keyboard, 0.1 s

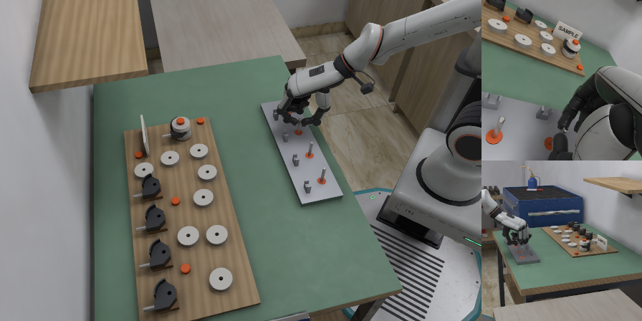R 156 780 788, -11 99 -9, -99 -10 12, 0, tips 24 51 155, 26 79 157, 9 61 103, -14 57 92, -30 56 83. Base. Camera 827, -1 77 64, 100 1 0

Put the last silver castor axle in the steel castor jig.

> r2 z4 thumb -1 -2 0 index -1 3 0
